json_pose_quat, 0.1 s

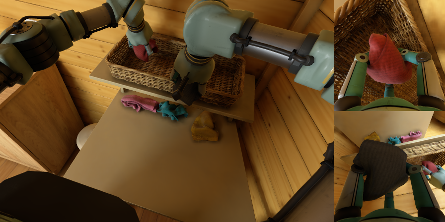R 530 -141 491, 38 8 -92, 58 75 30, 16, tips 0 -21 146, 13 7 147, -12 6 147. L 765 81 398, 47 0 -88, 87 -14 47, 25, tips 0 25 146, 15 -8 146, -17 -10 146. Base. Camera 118 -174 874, 60 13 -79, 29 -95 7
{"right": {"position": [0.530, -0.141, 0.491], "rotation": [0.167, 0.334, 0.922, 0.105], "gripper": 0.016, "thumb": [0.000, -0.021, 0.146], "index": [0.013, 0.007, 0.147], "middle": [-0.012, 0.006, 0.147]}, "left": {"position": [0.765, 0.081, 0.398], "rotation": [0.160, 0.733, 0.636, 0.183], "gripper": 0.025, "thumb": [0.000, 0.025, 0.146], "index": [0.015, -0.008, 0.146], "middle": [-0.017, -0.010, 0.146]}, "base": [0.000, 0.000, 0.000]}

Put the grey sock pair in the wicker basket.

{"right": {"gripper": 0.013, "index": [0.010, 0.006, 0.146], "middle": [-0.010, 0.006, 0.146]}, "left": {"position": [0.764, 0.083, 0.385], "gripper": 0.023, "index": [0.014, -0.008, 0.146], "middle": [-0.016, -0.009, 0.146]}}
